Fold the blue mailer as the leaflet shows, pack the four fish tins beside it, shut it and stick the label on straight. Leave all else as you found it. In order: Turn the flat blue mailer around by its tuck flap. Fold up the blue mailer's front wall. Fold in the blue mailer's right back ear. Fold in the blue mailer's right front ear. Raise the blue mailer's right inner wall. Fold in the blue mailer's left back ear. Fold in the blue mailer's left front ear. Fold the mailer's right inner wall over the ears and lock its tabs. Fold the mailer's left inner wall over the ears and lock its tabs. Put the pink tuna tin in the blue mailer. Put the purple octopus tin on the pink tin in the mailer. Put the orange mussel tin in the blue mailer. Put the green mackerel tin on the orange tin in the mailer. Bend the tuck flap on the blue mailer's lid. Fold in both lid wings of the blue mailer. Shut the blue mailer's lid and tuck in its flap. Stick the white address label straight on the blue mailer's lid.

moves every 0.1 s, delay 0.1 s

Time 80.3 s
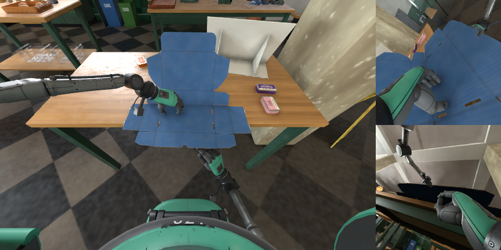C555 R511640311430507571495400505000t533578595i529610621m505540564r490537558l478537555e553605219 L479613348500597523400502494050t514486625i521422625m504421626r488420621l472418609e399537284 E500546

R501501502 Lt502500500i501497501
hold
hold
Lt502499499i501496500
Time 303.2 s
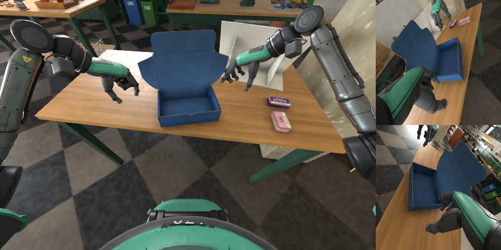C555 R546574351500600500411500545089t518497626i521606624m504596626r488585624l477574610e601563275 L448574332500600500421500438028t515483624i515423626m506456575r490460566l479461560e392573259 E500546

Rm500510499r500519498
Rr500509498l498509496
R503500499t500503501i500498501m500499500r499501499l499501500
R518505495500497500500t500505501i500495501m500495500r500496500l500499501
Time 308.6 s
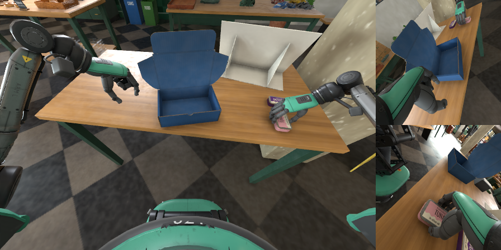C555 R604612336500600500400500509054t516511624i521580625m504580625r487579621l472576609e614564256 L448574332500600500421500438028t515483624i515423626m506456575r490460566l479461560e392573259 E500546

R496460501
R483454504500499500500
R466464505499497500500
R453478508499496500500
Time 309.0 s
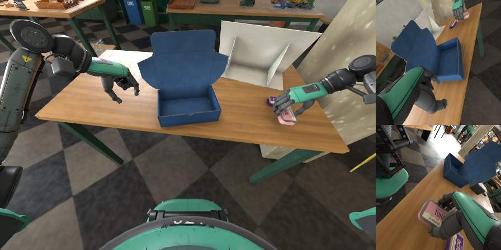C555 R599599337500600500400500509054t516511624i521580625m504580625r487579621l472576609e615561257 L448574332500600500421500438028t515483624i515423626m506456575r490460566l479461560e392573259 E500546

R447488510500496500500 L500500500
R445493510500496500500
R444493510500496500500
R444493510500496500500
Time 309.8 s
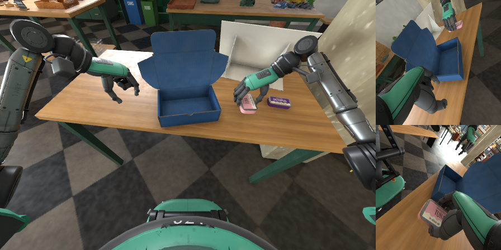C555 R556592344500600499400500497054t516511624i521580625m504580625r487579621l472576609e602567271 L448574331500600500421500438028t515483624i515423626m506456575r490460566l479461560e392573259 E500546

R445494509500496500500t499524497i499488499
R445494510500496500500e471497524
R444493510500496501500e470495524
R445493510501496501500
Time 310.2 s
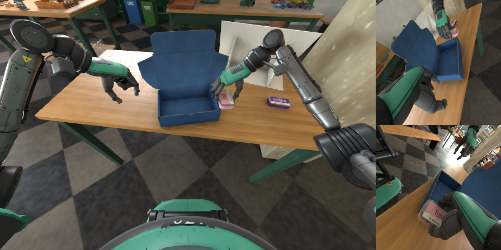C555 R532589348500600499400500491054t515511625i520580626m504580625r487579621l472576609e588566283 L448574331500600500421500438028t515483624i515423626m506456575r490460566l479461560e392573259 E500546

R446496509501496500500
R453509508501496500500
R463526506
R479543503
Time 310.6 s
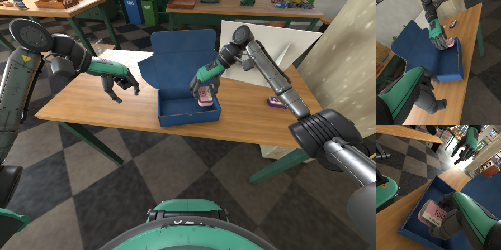C555 R513592352500600499401500486054t515511625i520580626m504580625r487579621l472576609e575566289 L448574331500600500421500438028t515483624i515423626m506456575r490460566l479461560e393573259 E500546

R493550501
R501541500
R502525499
R500514499
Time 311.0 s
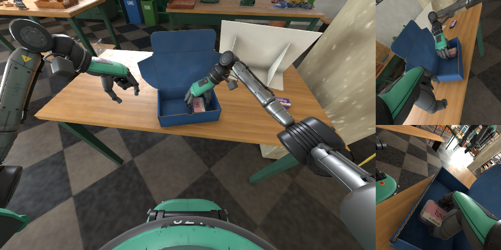C555 R510608352500600500401500486054t515511625i520580626m504580625r487579621l472576609e573571287 L448574331500600499421500438028t515483624i515423626m506456575r490460566l479461560e392573259 E500546

R500512499
R500507500
R501502500500499500500
hold
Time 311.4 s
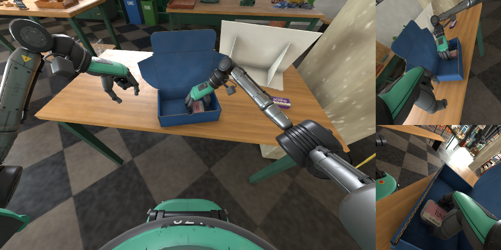C555 R510611352500600500401500486054t515511625i520580626m504580625r487579621l472576609e573572286 L448574331500600500421500438028t515483624i515423626m506456575r490460566l479461560e392573259 E500546

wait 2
R500501500t499513498i500493499m501496499r501498500
Rt500501500i500499500m500499500r500499500
Rt500499500i500501500m500501500r500501500l500501500
Rt500499500i500502500m500502500r500502500l500502500
Rt500499500i500502500m500503500r500503500l500503500
Rt500498500i500503500m500503500r500503500l500503500
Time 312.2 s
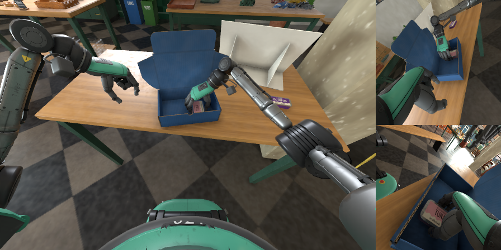C555 R510612352500600500401500485058t515509624i520582625m504582625r487581621l472578609e572572286 L448574331500600500421500438028t515483624i515423626m506456575r490460566l479461560e393573259 E500546

Rt500493500i500507500m500507500r500509500l500511500
Rt500492500i500509500m500509500r500510500l500515498
Rt500494500r500508500
Rt500498500l501505499
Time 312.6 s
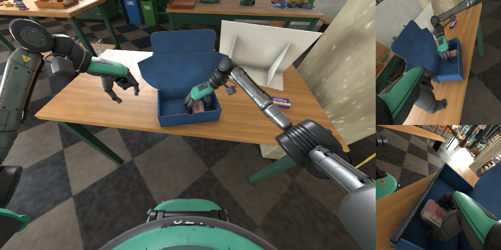C555 R511612352500600500401500485075t515501625i520591626m504591625r487591621l472592608e572572286 L448574331500600500421500438028t515483624i515423626m506456575r490460566l479461560e393573259 E500546

hold
Ri501500500
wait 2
R500492500
R500477500l500501500
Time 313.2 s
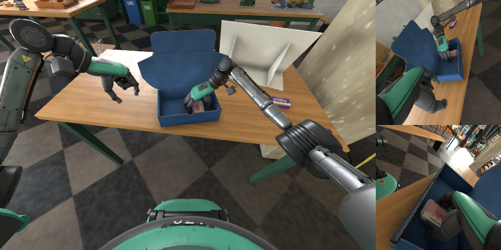C555 R511611352500600500401500485076t515501624i521592626m504592625r487592621l473594608e572572286 L448574331500600500421500438028t515483624i515423626m506456575r490460566l479461560e392573259 E500546

R500463500
R500458500
R500458500
R500458500
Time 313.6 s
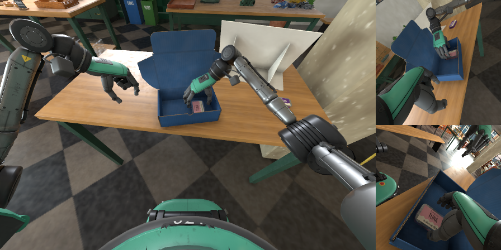C555 R510598352500600500401500485076t515501624i521592626m504592625r487592621l473593608e573567289 L448574331500600500421500438028t515483624i515423626m506456575r490460566l479461560e392573259 E500546

R500465500
R500480500
hold
hold
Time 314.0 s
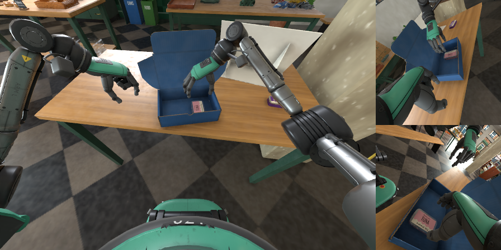C555 R511586352500600500401500485076t515501624i521592626m504592625r487592621l473593608e573564291 L448574331500600500421500438028t515483624i515423626m506456575r490460566l479461560e393573259 E500546

R520502503500511500500t500498500i500503500m500503500r500503500l499503499
R541503505500522500500t500496500i500505500m500505500r500505500l499504498e535507482
R555504506500528500500t500496500e544508476
R554503506500528500500
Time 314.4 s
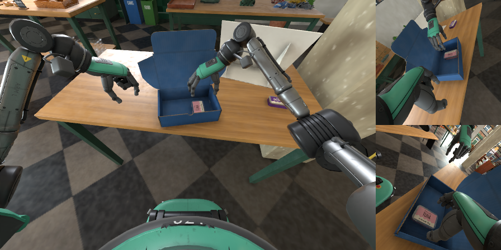C555 R521587353500600500400500504082t515498624i521596626m504596625r487596622l472595607e584566285 L448574331500600499422500438028t515483624i515423626m506456575r490460566l479461560e393573259 E500546

R552505506500528500500
R551504507500528500500
R552504507500528499500
R553503506500528499500
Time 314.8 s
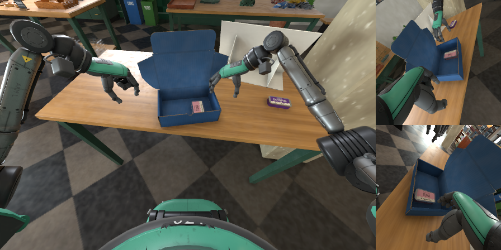C555 R541589356499600500409500542085t515497624i521597626m504597625r487597621l473594607e597568275 L448574331500600499421500438028t515483624i515423626m506456575r490460566l479461560e393573259 E500546

R553503506500528499500
R552504506500528500500
R552504507500528500500
R552504507500528499500
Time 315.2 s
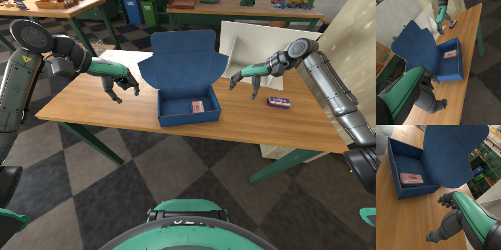C555 R562591359499600500432500573085t515497624i521597626m504597625r487597621l473594607e606567266 L448574332500600500421500438028t515483624i515423626m506456575r490460566l479461560e392573259 E500546

R552503507500528499500
R552503506500528499500
R553504506500528499500
R553504507500528499500
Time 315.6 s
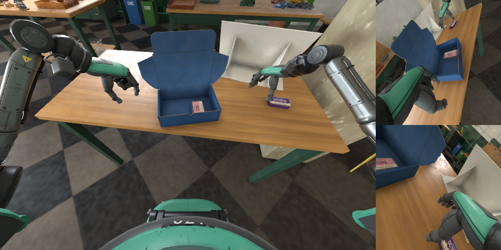C555 R581592362500600500461500592085t515497624i521597626m504597625r487597621l473594607e610566262 L448574332500600500421500438028t515483624i515423626m506456575r490460566l479461560e392573259 E500546

R552504507500528500500
R551505507500528500500
R546513506500525499500
R539520504500521499500
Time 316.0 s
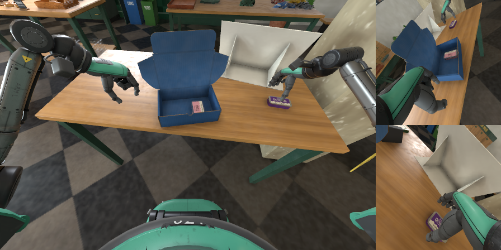C555 R604594365499600500503501600085t515497624i521597626m504597625r487597621l473594607e612564259 L448574332500600500421500438028t515483624i515423626m506456575r490460566l479461560e392573259 E500546

R523516502500512499500
R509507501500505499500
hold
hold
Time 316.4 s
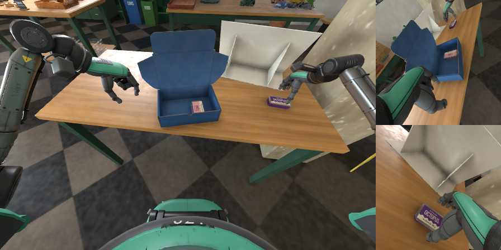C555 R613599366500600500519501598085t515497624i521597626m504597625r487597621l473594607e612565259 L448574331500600500421500438028t515483624i515423626m506456575r490460566l479461560e392573259 E500546

hold
hold
R501513502500504500500
R502525505500508500500
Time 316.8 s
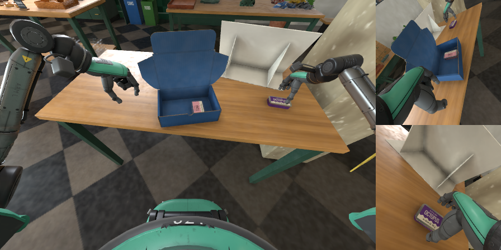C555 R612599366500600500519500598085t515497624i521597626m504597625r487597621l473594607e612566259 L448574332500600500421500438028t515483624i515423626m506456575r490460566l479461560e392573259 E500546

R501534504500508500500
R501530503
R501521500
hold
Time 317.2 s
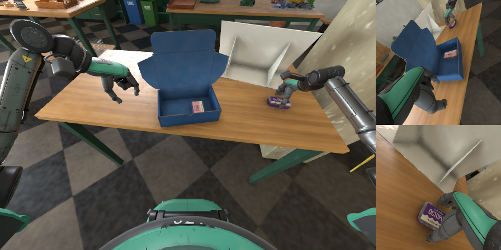C555 R613610367500600499527501596085t515497624i521597626m504597625r487597621l473594607e609569259 L448574331500600499421500438028t515483624i515423626m506456575r490460566l479461560e392573259 E500546

hold
R499499500500501500500
hold
hold
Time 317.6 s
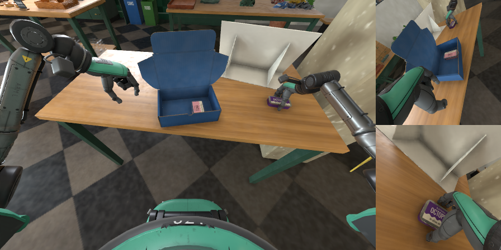C555 R613612368500600500527500596085t515497624i521597626m504597625r487597621l473594607e609570259 L448574332500600500421500438028t515483624i515423626m506456575r490460566l479461560e392573259 E500546

hold
Rt500505500i500496500m500495500r500495500l500494502
hold
Ri500496500m500495500r500495500l500494501
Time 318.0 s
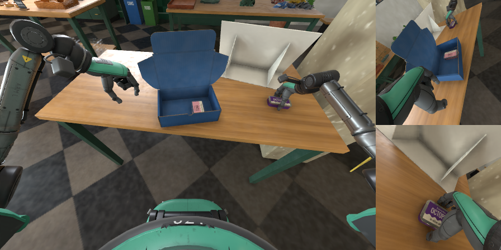C555 R613612368500600500528500596078t515501625i521593626m504593625r487593621l473587610e609570259 L448574332500600500421500438028t515483624i515423626m506456575r490460566l479461560e392573259 E500546

Rt500504500i500496500m500495500r500495500l499499499
Rt500504500i500496500m500495500r500495500l499501499
Rt500504500i500496500m500495500r500495500l499503498
Rt500504500i500496500m500495500r500495500l499503498
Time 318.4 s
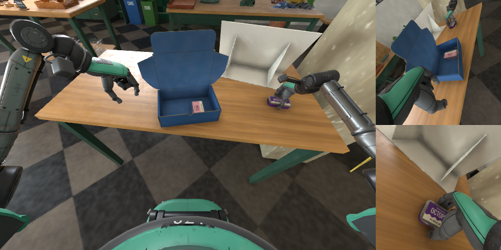C555 R613612368500600500528500596068t515505625i521589626m504587625r487588621l473582611e609570259 L448574332500600500421500438028t515483624i515423626m506456575r490460566l479461560e392573259 E500546

Rt500504500i500496500m500495500r500495500l499503498
Rt500504500i500496500m500495500r500495500l499508498
Rt500504500i500496500m500495500r500495500
Rt500504500i500495500m500495500r500495500
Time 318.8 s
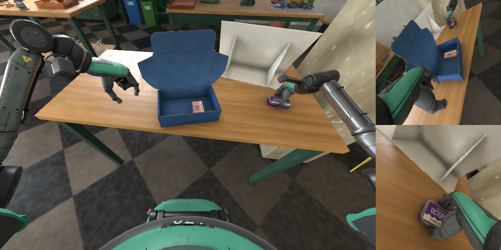C555 R613612368500600500528500596059t515509625i521584626m504582625r487582621l473588610e609570259 L448574332500600500421500438028t515483624i515423626m506456575r490460566l479461560e392573259 E500546

Rt500499500i500495500m501500500r500500501
Ri500495500m500501500r500501500
Ri500495500
Rt500506500i500498500m500498500r500499499
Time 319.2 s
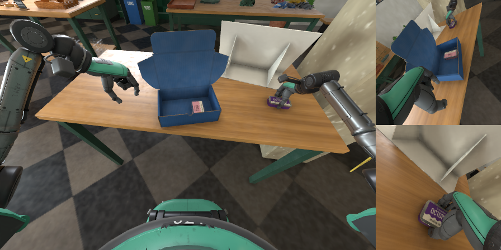C555 R613612368500600500528500596058t515507625i521579626m504582625r487582622l472590609e609570259 L448574332500600500421500438028t515483624i515423626m506456575r490460566l479461560e392573259 E500546

Rt501516499i500495499m500495499r500498500
Rt501524498i499491499m500494499r500497500l500499500
Rt501523497i499489498m500494499
Rt501523497i499487498m500492499r500497500
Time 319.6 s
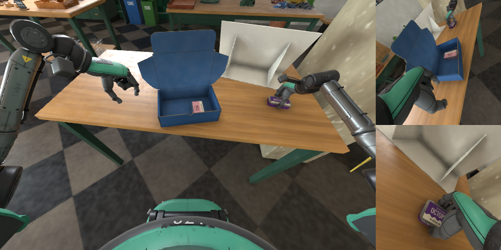C555 R613612368500600500528500596054t516511625i521580625m504580625r487581622l472589609e609570259 L448574332500600500421500438028t515483624i515423626m506456575r490460566l479461560e392573259 E500546

Ri500487498l500498500
Rr501496500
hold
Rl500498500
R500496499
R499477499500499500500
R495457499500497500500
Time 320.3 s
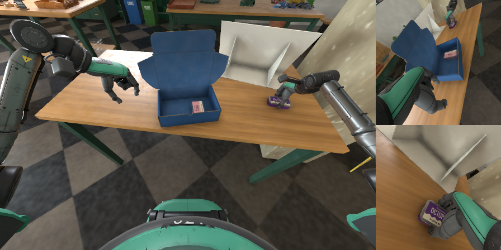C555 R613612367500600499528501596054t516511625i521579625m504580626r488580622l472585609e609569259 L448574331500600499421500438028t515483624i515423626m506456575r490460566l479461560e392573259 E500546

R481453498501489500500t499522496r500497499l500499500
R466466495500481500500e506490500
R456482494500476500500
R455490494500475501500
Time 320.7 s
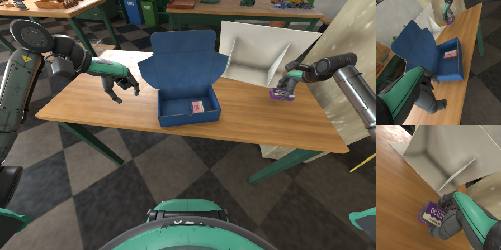C555 R604596366501600500510500599054t516511624i521579625m504580626r488580621l472584609e612565259 L448574332500600500421500438028t515483624i515423626m506456575r490460566l479461560e392573259 E500546

R454495493499474501500l500499500
R453495493499474501500
R453495493500474501500
R453495493500474501500
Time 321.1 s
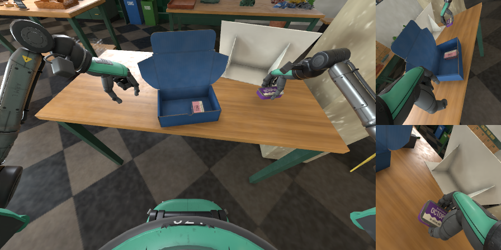C555 R588594364500600499480501598054t515510624i521579625m504580626r488580621l472583609e611566260 L448574331500600499421500438028t515483624i515423626m506456575r490460566l479461560e392573259 E500546

R454495493500474500500
R454495493500474500500l500499500
R454494494500474501500
R453495493500474501500
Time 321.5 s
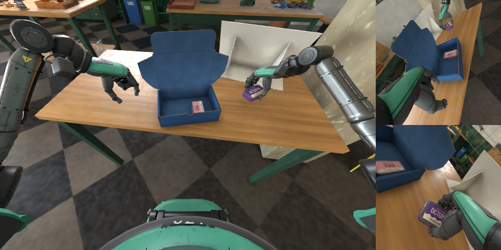C555 R567592361501600500443500582054t515510624i521579625m504580626r488580621l472583609e606568266 L448574331500600500421500438028t515483624i515423626m506456575r490460566l479461560e392573259 E500546

R454495493500474501500
R454495493500475501500
R454494494499475501500
R454495493500474500500
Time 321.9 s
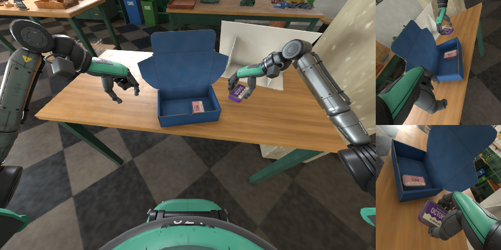C555 R549590358500600500418500557054t515511624i521579625m504580626r488580621l472582609e598569274 L448574332500600500421500438028t515483624i515423626m506456575r490460566l479461560e392573259 E500546

R454495493500474500500
R454495493500475500500
R454494494500475501500
R454495493500474501500
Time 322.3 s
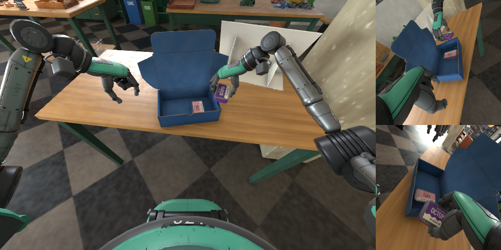C555 R530589355501600500403501524054t515511624i521579625m504580626r488580621l472582609e587567283 L448574331500600500421500438028t515483624i515423626m506456575r490460566l479461560e392573259 E500546

R454500493500474501500
R457508494500476500500
R470527496500484500500
R485542497500492500500
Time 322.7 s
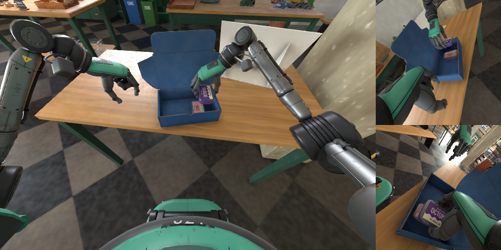C555 R513590353500600500401500490054t515511624i521579625m504580626r488580621l472582609e574566289 L448574332500600500421500438028t515483624i515423626m506456575r490460566l479461560e393573259 E500546

R496539498
R500524499
R500513500
R500511500
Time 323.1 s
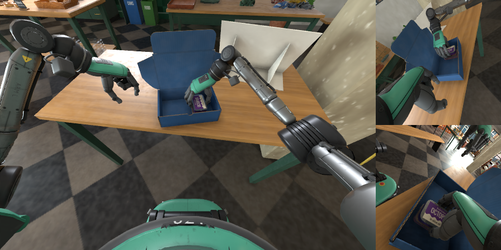C555 R510604352500600500401500486054t515511624i521579625m504580626r488580621l472582609e573570287 L448574331500600499421500438028t515483624i515423626m506456575r490460566l479461560e392573259 E500546

R500506500
hold
R500499499500499500500
hold
